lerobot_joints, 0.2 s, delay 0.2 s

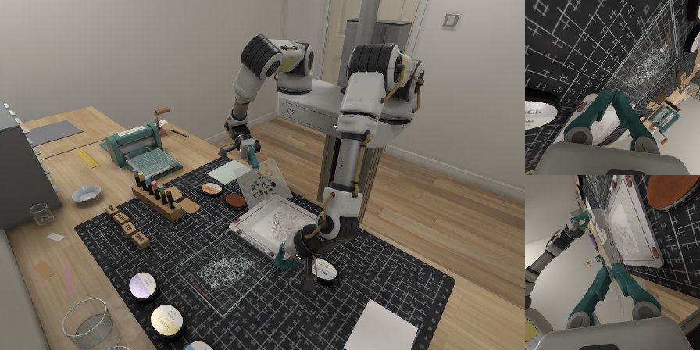R joints -21 73 -33 130 -63 -103 -91, 341 -107 123, 35 85 -40, -15 -37 -92, 0. L joints 6 67 -9 84 -111 -44 -40, 543 183 70, 23 -50 -83, 39 -74 55, 0. Torso joints 740. Camera 887 446 618, -60 -57 -56, -69 72 0
{"right_j1.pos": -21.0, "right_j2.pos": 72.5, "right_j3.pos": -33.3, "right_j4.pos": 130.3, "right_j5.pos": -63.2, "right_j6.pos": -103.3, "right_j7.pos": -91.4, "right_grip.pos": 0, "left_j1.pos": 5.9, "left_j2.pos": 66.6, "left_j3.pos": -9.2, "left_j4.pos": 83.8, "left_j5.pos": -110.7, "left_j6.pos": -44.1, "left_j7.pos": -39.7, "left_grip.pos": 0, "t1.pos": 740.2}

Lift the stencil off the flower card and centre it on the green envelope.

{"right_j1.pos": 1.3, "right_j2.pos": 74.3, "right_j3.pos": -35.7, "right_j4.pos": 118.1, "right_j5.pos": -89.2, "right_j6.pos": -101.5, "right_j7.pos": -97.7, "right_grip.pos": 0, "left_j1.pos": -3.2, "left_j2.pos": 80.9, "left_j3.pos": -18.3, "left_j4.pos": 53.2, "left_j5.pos": -117.4, "left_j6.pos": -45.4, "left_j7.pos": -6.7, "left_grip.pos": 0, "t1.pos": 739.4}
